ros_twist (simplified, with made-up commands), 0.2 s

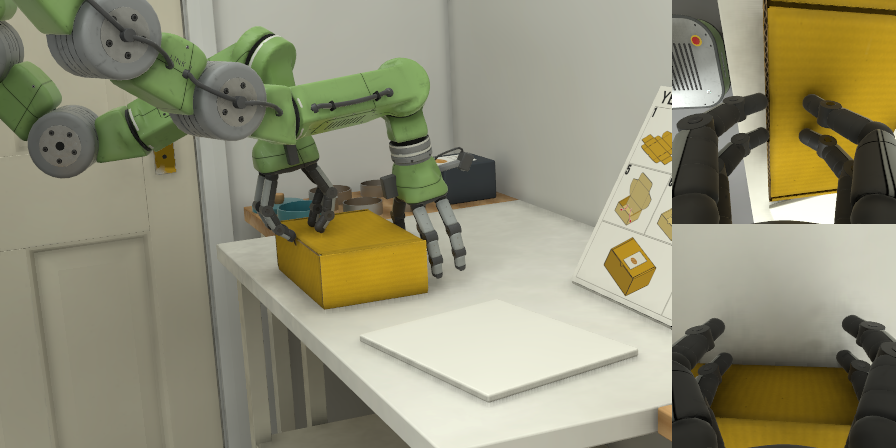R 644 12 36, 17 7 -98, 0 -100 -7, 105, tips 19 -61 147, 18 61 147, -18 61 147, -18 -61 147. L 464 74 88, 14 0 -99, 99 -1 14, 30, tips 18 24 145, 18 -23 145, -18 -22 145, -18 23 145. Base. Camera 10 -1473 467, 30 92 -23, 94 -33 -7

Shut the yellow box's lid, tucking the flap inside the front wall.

right_twist: {linear: {x: 0.000, y: 0.000, z: 0.000}, angular: {x: 0.00, y: 0.00, z: 0.00}}
right_gripper: {position: 0.106}
right_thumb: {thumb_x: 0.000, thumb_y: 0.000, thumb_z: 0.000}
right_index: {index_x: 0.000, index_y: 0.000, index_z: 0.000}
right_middle: {middle_x: 0.000, middle_y: 0.000, middle_z: 0.000}
right_ring: {ring_x: 0.000, ring_y: 0.000, ring_z: 0.000}
left_twist: {linear: {x: -0.003, y: 0.000, z: -0.008}, angular: {x: 0.00, y: 0.06, z: -0.01}}
left_gripper: {position: 0.042}
left_thumb: {thumb_x: 0.000, thumb_y: 0.029, thumb_z: 0.007}
left_index: {index_x: 0.000, index_y: -0.052, index_z: 0.012}
left_middle: {middle_x: 0.000, middle_y: -0.052, middle_z: 0.012}
left_ring: {ring_x: 0.000, ring_y: 0.056, ring_z: 0.014}
cmd_vel: {linear: {x: 0.000, y: 0.000}, angular: {z: 0.00}}
